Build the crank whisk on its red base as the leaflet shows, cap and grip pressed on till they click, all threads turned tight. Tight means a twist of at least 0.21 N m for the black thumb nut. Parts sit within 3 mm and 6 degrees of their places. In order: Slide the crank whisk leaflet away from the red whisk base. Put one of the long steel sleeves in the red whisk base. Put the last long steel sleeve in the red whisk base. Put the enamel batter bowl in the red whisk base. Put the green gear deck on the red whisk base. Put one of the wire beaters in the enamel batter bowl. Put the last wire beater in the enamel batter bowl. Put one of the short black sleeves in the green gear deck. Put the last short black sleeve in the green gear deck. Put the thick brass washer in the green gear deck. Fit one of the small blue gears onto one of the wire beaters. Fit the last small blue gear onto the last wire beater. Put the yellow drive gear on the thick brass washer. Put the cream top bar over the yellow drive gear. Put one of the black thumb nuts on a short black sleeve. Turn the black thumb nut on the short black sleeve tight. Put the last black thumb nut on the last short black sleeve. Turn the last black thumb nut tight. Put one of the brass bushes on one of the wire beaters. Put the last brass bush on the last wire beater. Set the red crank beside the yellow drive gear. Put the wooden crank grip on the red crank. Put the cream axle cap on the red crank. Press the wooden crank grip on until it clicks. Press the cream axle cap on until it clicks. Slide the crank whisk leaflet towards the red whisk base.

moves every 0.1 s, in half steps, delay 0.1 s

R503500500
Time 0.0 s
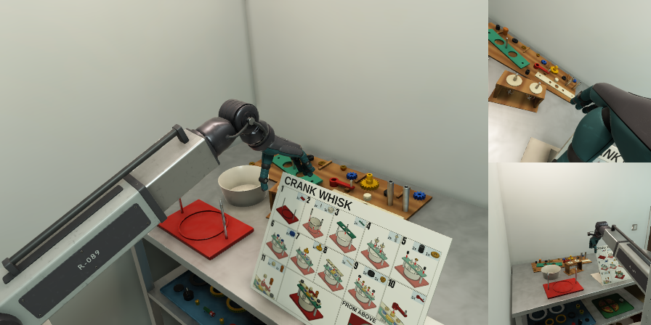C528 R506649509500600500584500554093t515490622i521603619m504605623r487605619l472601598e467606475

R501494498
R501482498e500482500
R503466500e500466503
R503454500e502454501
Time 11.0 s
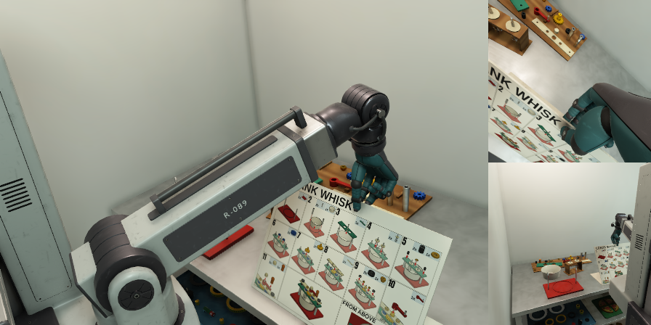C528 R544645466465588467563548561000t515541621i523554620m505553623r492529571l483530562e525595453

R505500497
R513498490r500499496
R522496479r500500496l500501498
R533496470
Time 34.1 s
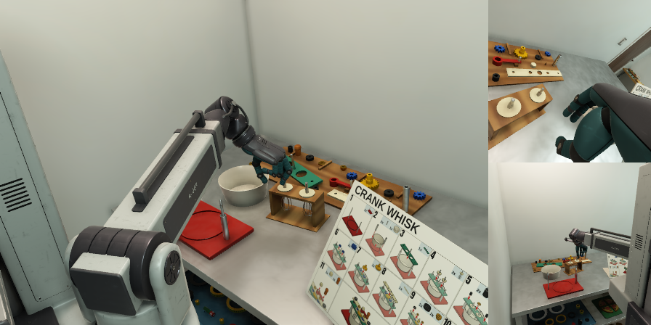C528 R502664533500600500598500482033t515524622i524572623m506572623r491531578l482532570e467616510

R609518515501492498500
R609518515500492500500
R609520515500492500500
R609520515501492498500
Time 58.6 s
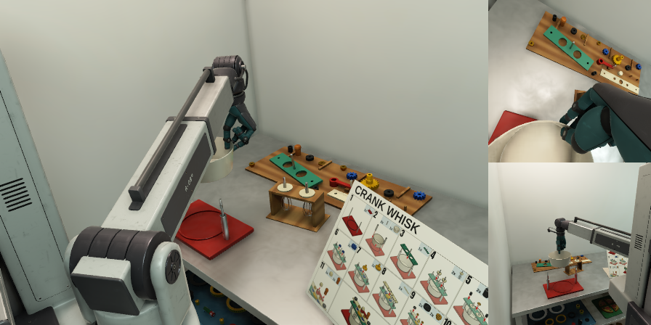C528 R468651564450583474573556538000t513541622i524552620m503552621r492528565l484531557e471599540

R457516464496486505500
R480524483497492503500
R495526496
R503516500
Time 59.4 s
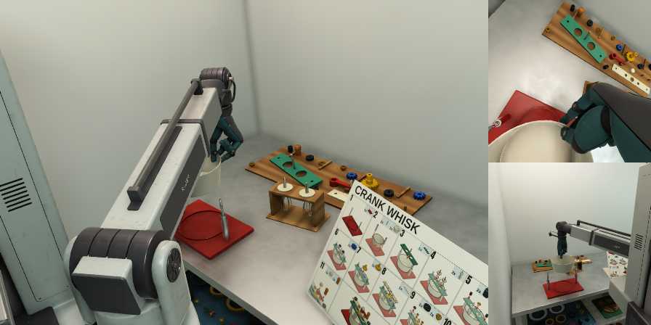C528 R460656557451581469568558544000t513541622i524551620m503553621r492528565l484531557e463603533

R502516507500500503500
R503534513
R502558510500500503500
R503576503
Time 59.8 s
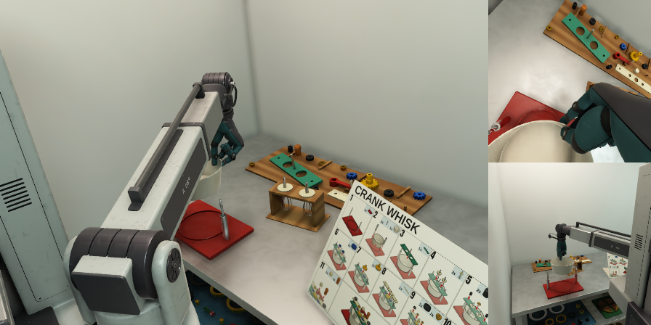C528 R460662559450581469568559544000t513541622i524551620m503553621r492528565l484531557e464606534

R504582498
R503582500
R503576500
R503564500t506531482i496488495
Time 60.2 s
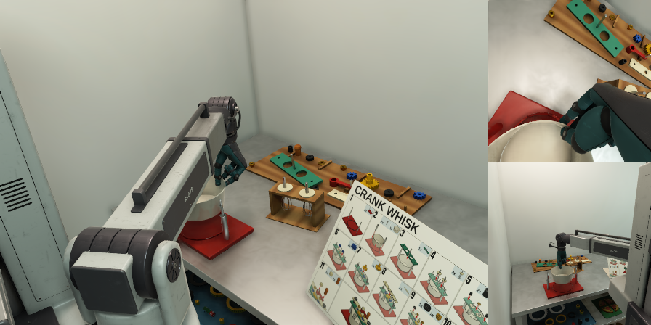C528 R460680559450580469567559544000t513541622i524551620m503553621r492528565l484531557e464621535

R503544500
R503524500
R503510497
hold
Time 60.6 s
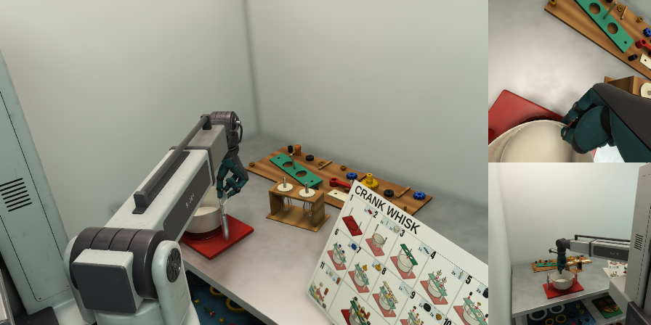C528 R460688559450581469568559544000t513541622i522552620m503553621r492528565l484531557e464630535

R503498500
hold
hold
R501500498502500501500
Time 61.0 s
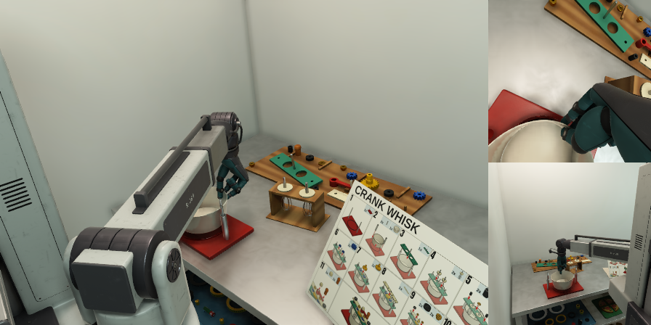C528 R460689559450581469568559544000t513541622i522552620m503552621r492528565l484531557e464630534

R501504498503500503500
R501506498503500503500
R503508500
R503508500
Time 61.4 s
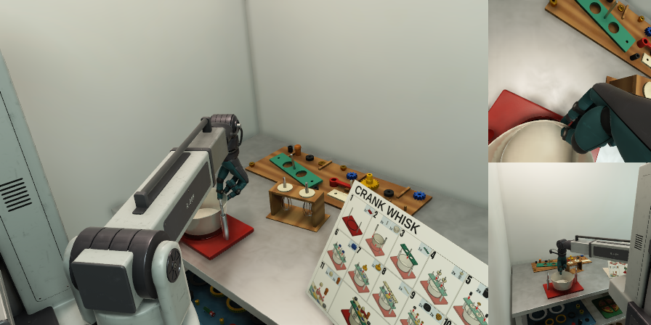C528 R460690559449581471567559545000t513541622i522552620m503553621r492528565l484531557e464631533

R503506500
R503504500
hold
hold
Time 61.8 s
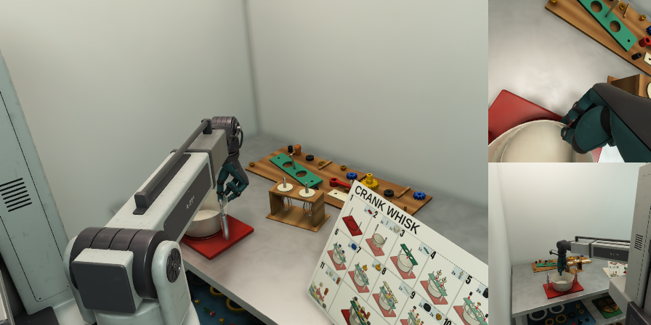C528 R460691559449581471567558545000t513541622i522552620m503553621r492528565l484531557e464632533

Rt505531482i498487494m502488494
hold
R503502500
R503506500m499490495
R504506498
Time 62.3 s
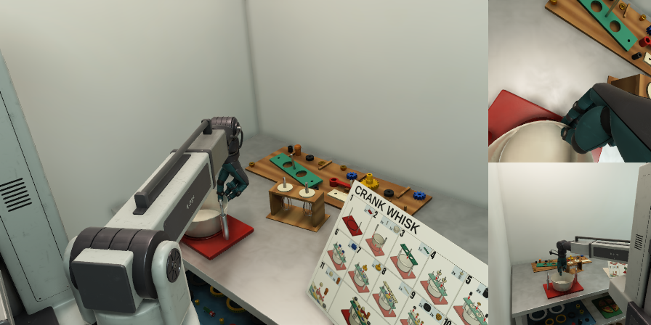C528 R460692559449581471567558545000t513541622i521552620m507553622r492528565l484531557e464633533

hold
R503498500
hold
hold
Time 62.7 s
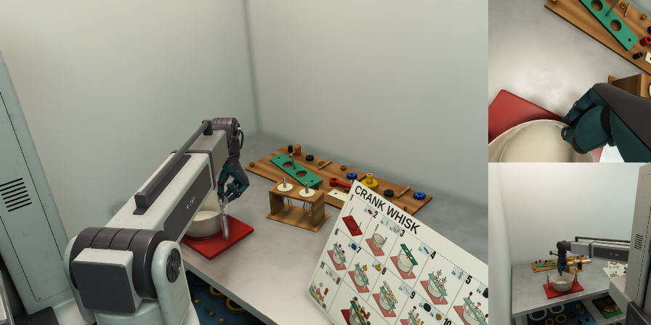C528 R460692559449581471567559545000t512541622i521553620m504553622r492528565l484531557e464633533

hold
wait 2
R501500498t504521490i500491497m501493497
Rt501505498i500498499m500498499r500500499l500500501
Rt500499500i500501500m500501500r500500499l500500499
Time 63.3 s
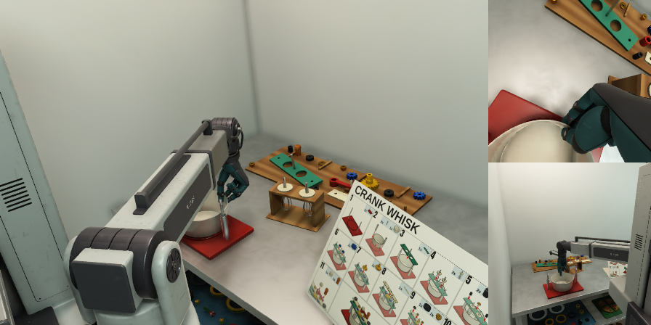C528 R460692559449581471567559545000t512541622i521553620m505553622r492528565l484531557e464633533

Ri499501500r499500500l501500500
Rt500500499i499502500m500502500r499500500l501500500
Ri500502500r500500501l500500501
Rt500498499i500504500m499504500r501500500
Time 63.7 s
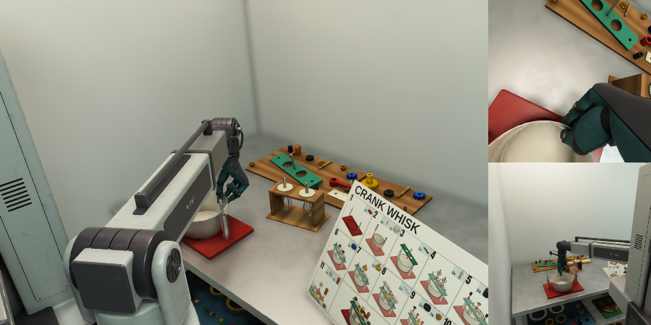C528 R460692559449581471567559545002t512538622i521554621m505555622r492528565l484531556e464633533

Rt501491500i501513501m500509501r500500503l499500504
Rt502486500i501517502m501512501r500501506l500500505
Rt502490501i502515502m502510501r499501505l499500509
Rt502495500r500501503l500500505
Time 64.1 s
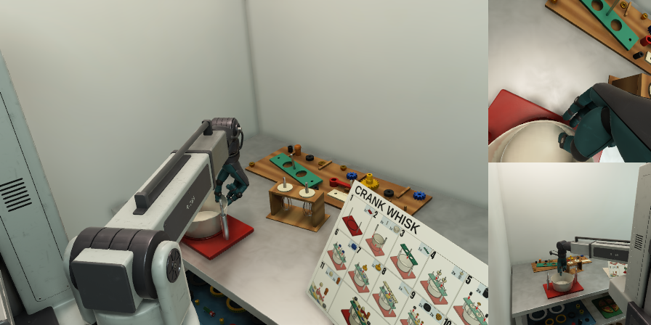C528 R460692559449581471567559545023t514528622i522568622m505565623r492529570l483531560e464633533

Ri501502500m501503500r500501504l500500506
R504496498r500501503l500500505
R507484501i501498500r499501503
R510470503r499501503
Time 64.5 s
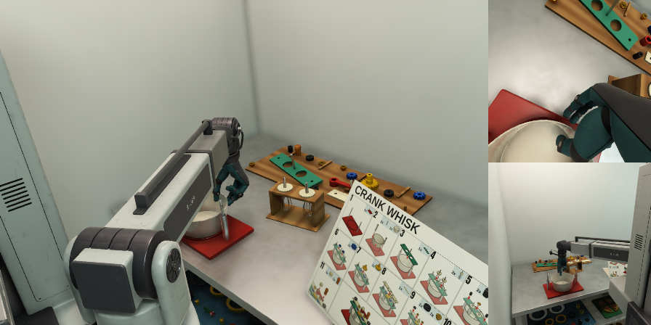C528 R460692559449581471567559545030t515526622i523572623m506569623r492530575l482531567e464633533

R514454509i500497500l500501502
R515448510r500501502
R515456507l500501502
R510470503i500499500l500501502
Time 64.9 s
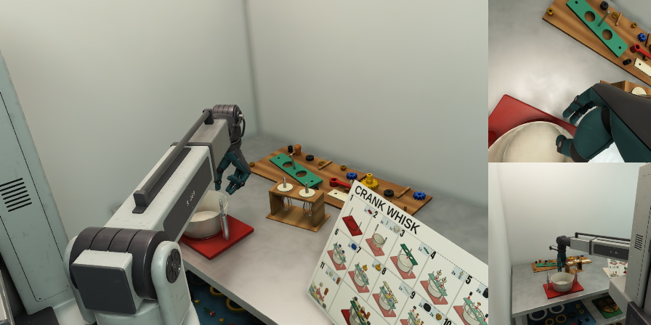C528 R462682561449581471567559545029t515526622i523570623m506569623r491531578l482531569e466626535

R506484502
hold
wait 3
Ri500501500
Rt500495502i500507501m500495498
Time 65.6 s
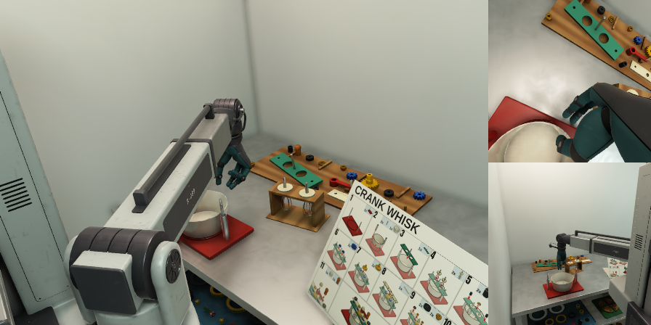C528 R463679561449581471567559545028t515526622i524569623m506569623r491532578l482532570e467622536

Rt500483503i497519500m499484490
Rt500472501i495528497m499474479
Rt500470499i493527495m500475473
Rt500478497i494518495m501482474
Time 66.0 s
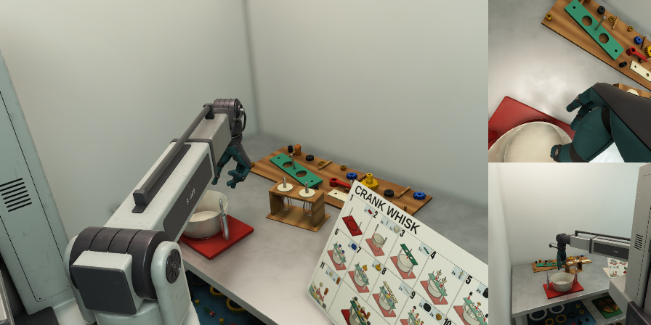C528 R463679561449581471567559545049t515506624i520591622m505549609r491532578l482532570e467623536

Rt500489498m501492484
Rm501497491
hold
R506498502501500498500t500502500i500498501
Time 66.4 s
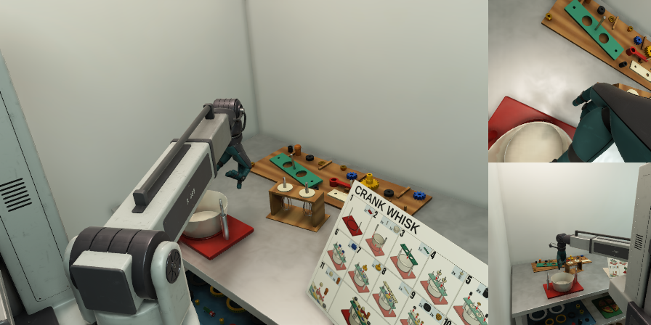C528 R463679561449581471567559545065t515490622i515603618m506537588r491532578l482532570e467623536

R517492514504498495500t500506500i500495502
R533484529505498491500t500509500i500492503
R547478547509498486500t500511500i500491503
R558474558511498483500t500511500i500490502
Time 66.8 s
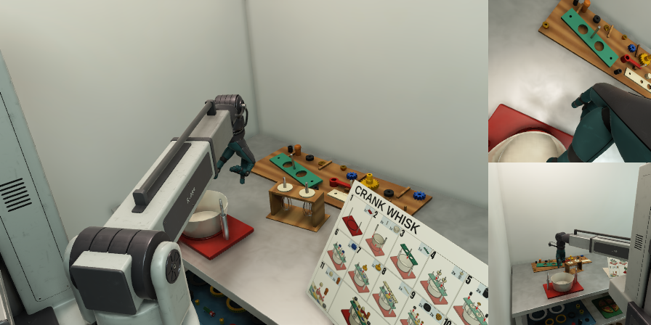C528 R468677566453584472569554547055t515497622i515598620m507537587r491532578l482532570e468621538

R564474563512498482500t500511500i500490502
R568478569512496479500t500511500i500490502
R569486570512496479500t500509500i500492501
R571492568514498480500t500506500i500491501
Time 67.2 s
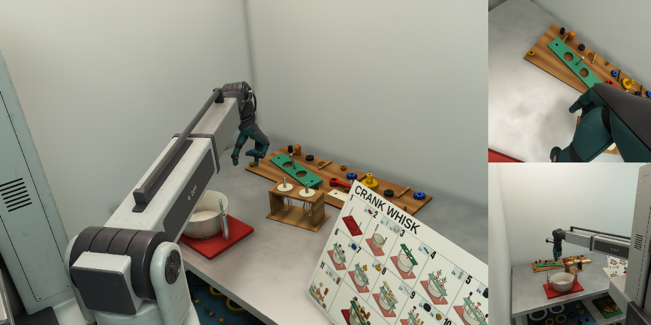C528 R482673581466592479575540553036t515510622i516586623m507537587r491532578l482532570e473617547

R571498568514498480500t500504500i500491500
R569504570514496480500t500504500i500489500
R569510570514496480500t500505500
R569516567514498480500t500507500i500493500
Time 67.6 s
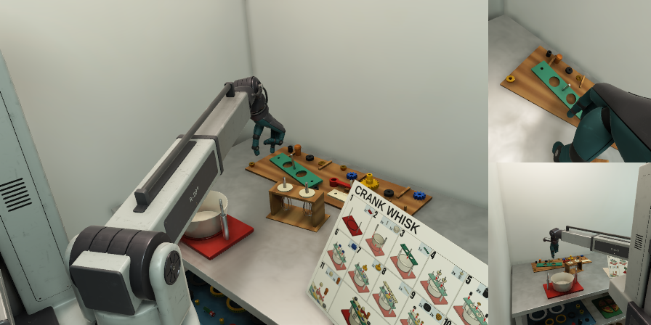C528 R496673596480597486578524558024t515516622i516574623m507537587r491532578l482532570e480617558

R569522567515498479500t500507500i500494500
R566528565514496480500t500507500i500495500
R558528555512498482500t500503500
R547524544511498486500t500505500
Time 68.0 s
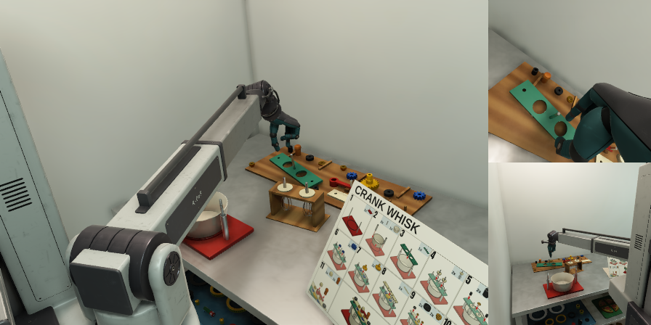C528 R511678611494600495578508562013t515524622i516567623m507537587r491532578l482532570e487624568

R533518529508498491500t500502499i500498499
R520510517505500494500t501510497i501490498m500499498r500499498l501500499
R509504508t500502500i499500500m499500500r500500499l501501500
Rt500507499i500497500m500499499l501500500
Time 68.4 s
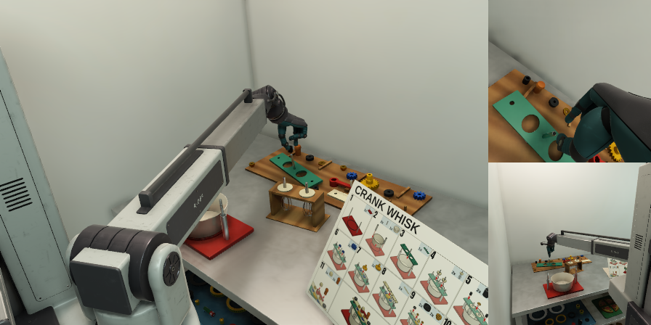C528 R517681617500600500578500562004t516530621i516561622m507536586r491531578l482532570e490629572

Rt501515495i502488497m500498497r500499496l501500498
Rt500498500i500503500m500499500r500500499l501500500
Rt499494502i499506501m500501501r500500501l500501501
Rr500500502
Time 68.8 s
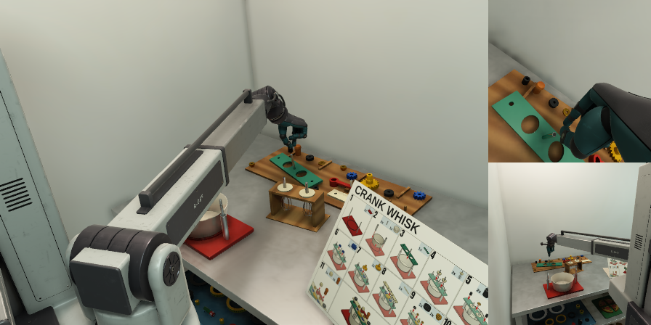C528 R517681617500600500578500562000t516537619i517558621m506535585r491531577l482532568e490630572

R501508498
R497526497t500499500l500500501
R495544496
R497558497
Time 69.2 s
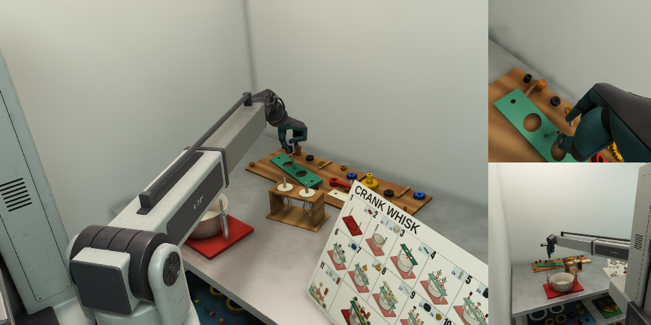C528 R516685617500600500578500562007t515529622i515566623m506537586r491531579l482533570e490632572

R500554500
R503538500
R501520498
hold
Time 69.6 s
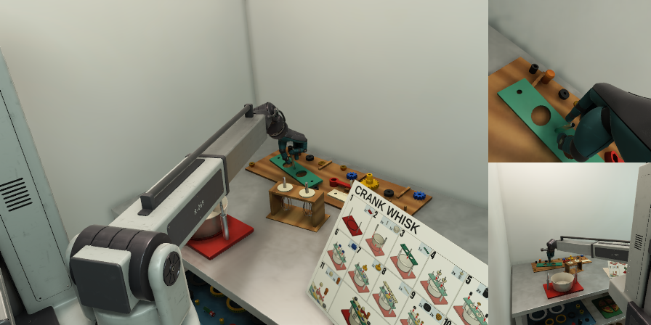C528 R516695617500600500578500562007t515529622i515566623m506537586r491531579l482532570e489641572

hold
hold
Rt500503500i500497499
Rt500505500i501495499
Ri500497500
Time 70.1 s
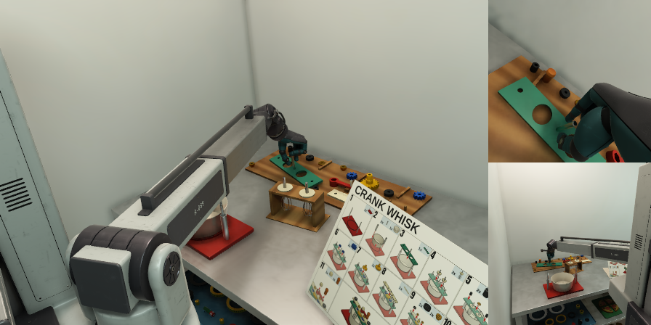C528 R516695617500600500578500562005t515530622i515564622m506537587r491531579l482532570e489642572

Rt500504500i500502500
Rt500504500i500502500
Ri500499500
Rt500504500
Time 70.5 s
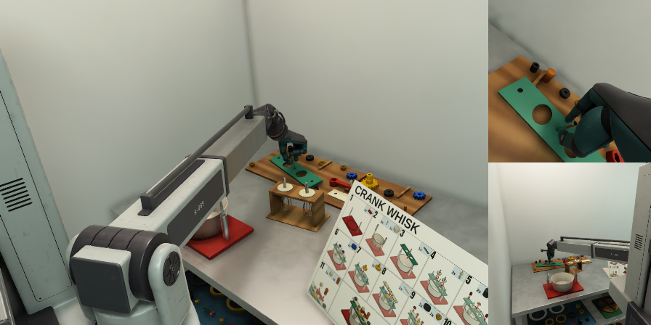C528 R516695617500600500578500562000t515536622i516564622m506537587r491531579l482532570e489642572

Rt500504500i500501500
Rt500504500i500499500
Rt500504500i501497499
Rt500504500i500504500
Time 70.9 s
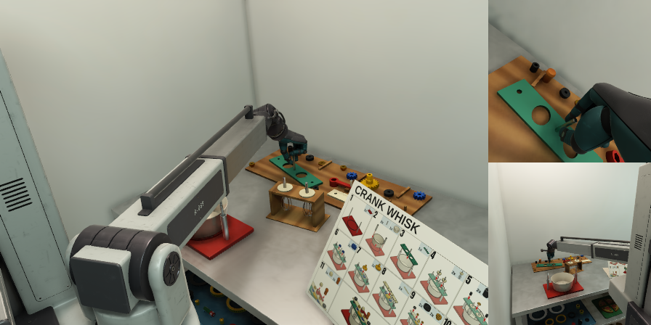C528 R516695617500600500578500562000t515539622i516563622m506537587r491531579l482532570e489642572

Rt499504500i499505501
Rt500504498i499501500m500499499r500500498
Rt501508496i501492499m500498496r500499496l501499497
Rt501511494i502488498l502499496
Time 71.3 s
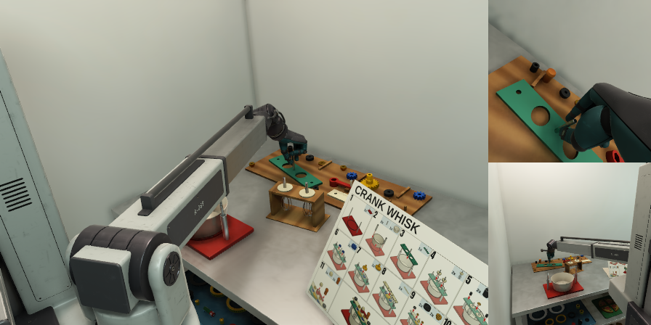C528 R516695617500600500578500562000t515541622i515565623m506537587r491531578l482532570e489642572

Rt501510495m500498496r500499496
Rt500511496i501491498m500498496r500499496l502500496
Rt500512496i501491498m500498496r500499496l501499496
Rt501512496i501491498m500498496r500499496
Rt501513496i501490498m500498496r500499496l501499496
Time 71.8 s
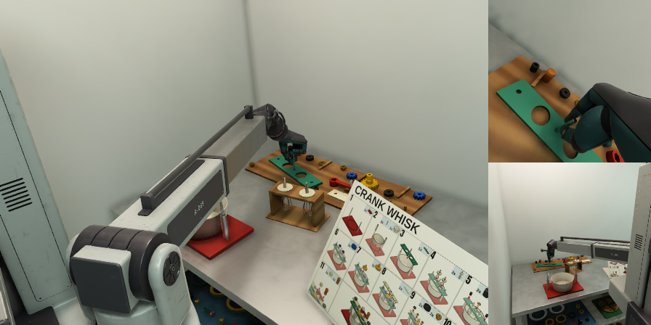C528 R516695617500600500578500562000t516542621i516561622m506536583r492530573l483531564e489642572

Rt501513495m501499496r500499496l501500496
hold
Rm501499496r500499496l500500498
R503490500
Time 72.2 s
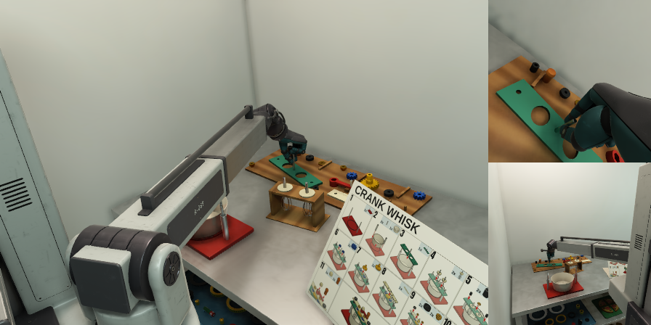C528 R516695617500600500578500562000t516543622i516561622m507536581r492529569l484530559e489642572

R503472500m500499496r500500496l500500498
R501446498
R501420498m500499496r500500497l500501499
R501408498m500499496r500500497
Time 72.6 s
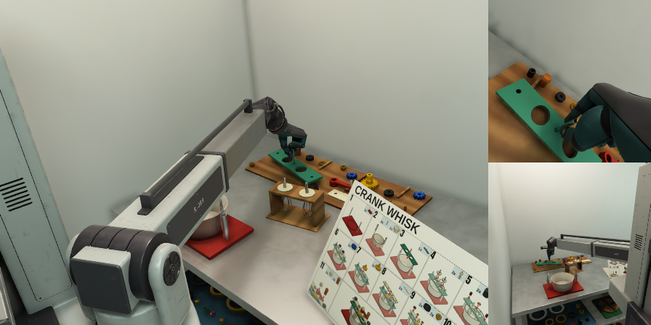C528 R516688617500600500578500562000t516543622i516561622m507536578r492528566l483530557e489637572

R501414498
R501430498m500499496r500501498
R503452500
R503472500
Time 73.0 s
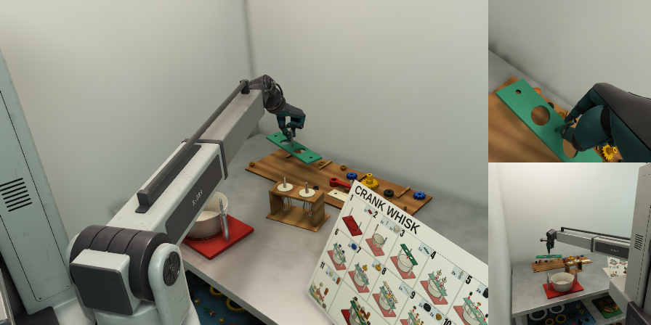C528 R516671617500600500578500562000t516543622i516561622m507535574r492528564l483531556e489622572

Rm500499497
R501496498
hold
Ri501491498m500499498
B497498500
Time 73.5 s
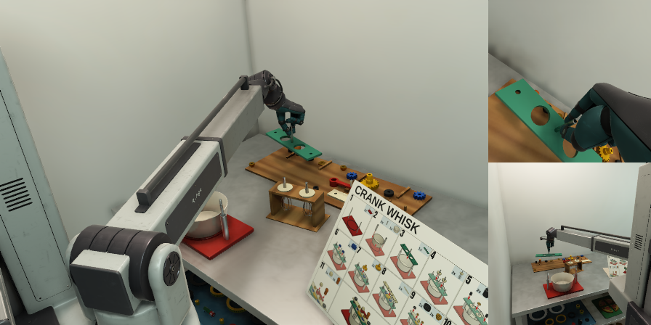C528 R516669617500600500578500562000t516543622i516561622m507534572r492529564l483531556e489619572

B488491500
B476481500
B466473500
B461471500
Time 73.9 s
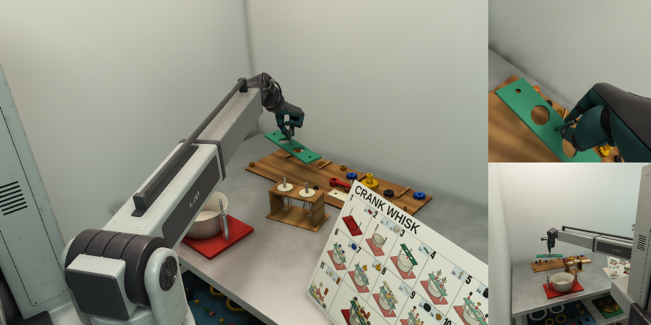C528 R514670612500600499578500562000t516543622i516561622m507533571r492529564l483531556e487619566

R500498497 B464473500
B474480500
B487490500
Rt502514494
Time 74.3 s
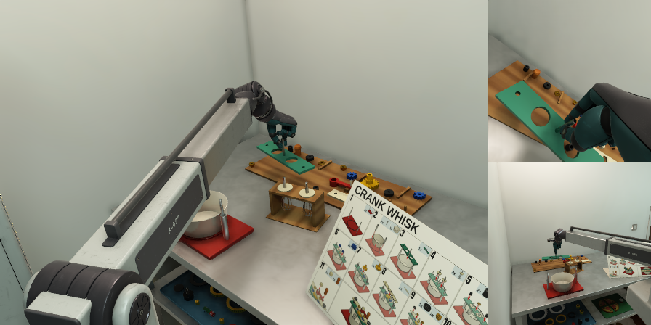C528 R507668592500600500578499562000t515543622i516561622m507533571r492529564l483531556e481619549

hold
hold
hold
hold
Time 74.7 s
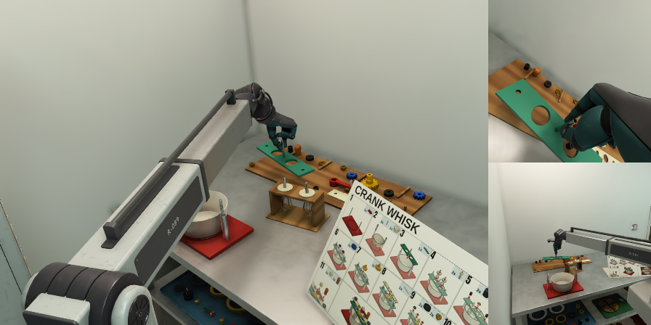C528 R507669593500600500578500562000t516543622i516561622m507533571r492529564l483531556e481619548

hold
hold
R501480498
R497460495500498500500
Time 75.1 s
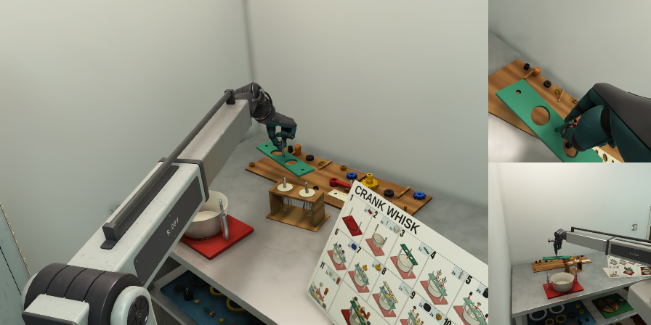C528 R507669592500600500578500562000t516543622i516561622m507533571r492529564l483531556e481619548

R475450480500494500500
R451450465500492500500
R434454454500492500500
R425456449500490500500
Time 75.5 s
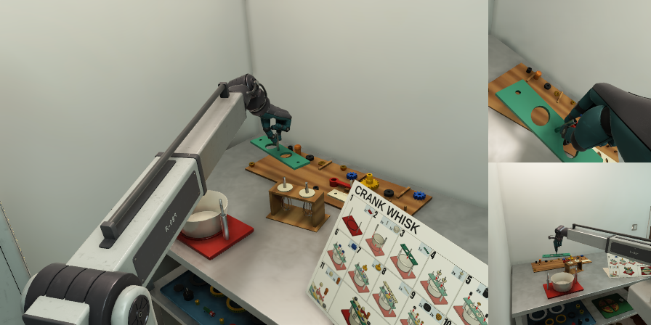C528 R502660589501600500576500565000t516543622i516561622m507533571r492529564l483531556e476611543

R424464445499490502500
R421470445499488502500
R420478442499488502500
R418484443500490500500
